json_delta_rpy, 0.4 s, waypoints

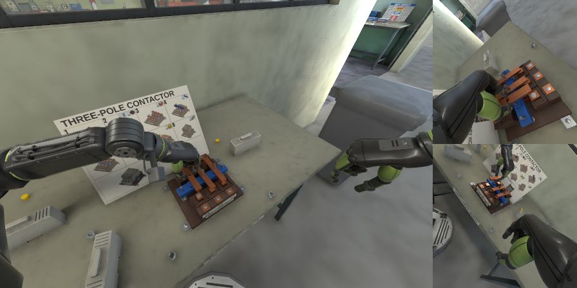R 336 -276 212, 0 0 -100, 43 90 0, 18, tips 15 24 124, 15 70 125, 6 44 74, -10 40 66, -21 39 60. L 385 117 127, 1 -2 -100, -65 76 -2, 5, tips 15 -33 124, 15 -61 125, 6 -45 63, -10 -43 56, -22 -42 51. Base. Camera 103 7 535, 72 7 -69, 9 -100 0

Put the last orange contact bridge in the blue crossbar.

{"right": {"position": {"x": -0.1, "y": -0.1, "z": 0.0}, "thumb": {"thumb_x": 0.1, "thumb_y": -0.1, "thumb_z": 0.0}, "index": {"index_x": -0.3, "index_y": -0.8, "index_z": -0.1}, "middle": {"middle_x": -0.4, "middle_y": 0.2, "middle_z": -0.4}, "ring": {"ring_x": 0.0, "ring_y": 0.1, "ring_z": 0.0}, "little": {"little_x": 0.3, "little_y": -0.1, "little_z": 0.0}}, "left": {"position": {"x": -0.4, "y": -0.9, "z": -29.5}, "grip": 0.00, "thumb": {"thumb_x": 2.1, "thumb_y": -16.6, "thumb_z": -5.6}, "index": {"index_x": 2.2, "index_y": 14.5, "index_z": -5.0}, "middle": {"middle_x": 0.0, "middle_y": 0.0, "middle_z": -0.1}, "ring": {"ring_x": -0.2, "ring_y": -0.3, "ring_z": -0.2}, "little": {"little_x": 0.4, "little_y": 0.0, "little_z": -0.1}}, "base": {"forward": 0.1, "left": 0.2, "turn_left": 0.0}}
